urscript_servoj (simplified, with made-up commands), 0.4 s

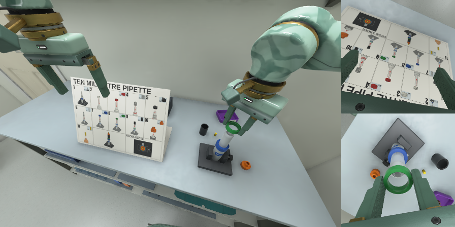R joints 125 42 -96 120 -105 109 -93, 415 -155 226, 0 1 -100, 71 70 1, 39. L joints 157 53 -119 113 164 -116 91, 413 261 320, 0 0 -100, 1 100 0, 110. Torso joints 248. Base. Camera 186 8 485, 71 7 -70, 10 -99 0
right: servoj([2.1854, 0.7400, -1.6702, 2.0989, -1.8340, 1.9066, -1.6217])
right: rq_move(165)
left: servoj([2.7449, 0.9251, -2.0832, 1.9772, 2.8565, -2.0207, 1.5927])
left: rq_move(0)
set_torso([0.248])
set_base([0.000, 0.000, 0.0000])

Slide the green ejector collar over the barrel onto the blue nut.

right: servoj([2.1067, 0.7485, -1.7010, 2.1416, -1.8939, 1.8351, -1.5596])
right: rq_move(253)
